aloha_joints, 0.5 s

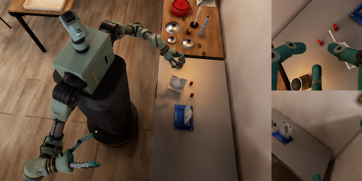R joints -10 39 74 128 -91 102 -143, 292 -401 492, 76 64 -7, 64 -77 -4, 142, tips 0 -82 147, 71 41 147, -71 41 147. L joints -1 50 1 135 56 -90 150, 467 364 253, 76 1 -65, 1 -100 -1, 41, tips 0 29 146, 25 -14 147, -25 -14 147. Torso joints 487. Base. Camera 517 -401 1290, -21 39 -90, 91 42 -3
[-0.022, 0.864, 0.010, 2.360, 0.980, -1.570, 2.623, 0.29, 0.000, 0.029, 0.146, 0.025, -0.014, 0.147, -0.025, -0.014, 0.147, -0.182, 0.673, 1.296, 2.238, -1.591, 1.776, -2.498, 1.00, 0.000, -0.082, 0.147, 0.071, 0.041, 0.147, -0.071, 0.041, 0.147, 0.487, 0.000, 0.000, 0.000]

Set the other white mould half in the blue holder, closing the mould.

[-0.257, 0.690, -0.013, 2.397, 0.675, -1.419, 2.524, 0.29, 0.000, 0.029, 0.146, 0.025, -0.014, 0.147, -0.025, -0.015, 0.147, -0.181, 0.674, 1.292, 2.237, -1.593, 1.774, -2.497, 1.00, 0.000, -0.082, 0.147, 0.071, 0.041, 0.147, -0.071, 0.041, 0.147, 0.487, 0.000, 0.000, 0.001]
